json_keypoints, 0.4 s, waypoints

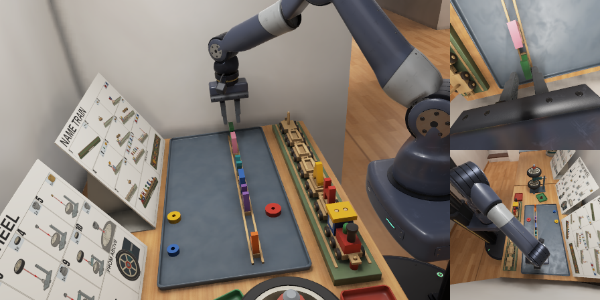R 480 -355 89, 0 -1 -100, 100 2 0, 28. Base. Camera 518 661 601, -1 -85 -52, -99 7 -10
{"arm": {"points": [479.7, -353.9, 209.1, 455.8, -355.3, 89.0, 504.0, -354.2, 89.1]}, "base": [0.0, 0.0, 0.000]}

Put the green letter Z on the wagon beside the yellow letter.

{"arm": {"points": [482.5, -352.9, 171.6, 458.4, -354.0, 51.6, 506.7, -353.2, 51.7]}, "base": [0.1, -0.2, 0.000]}
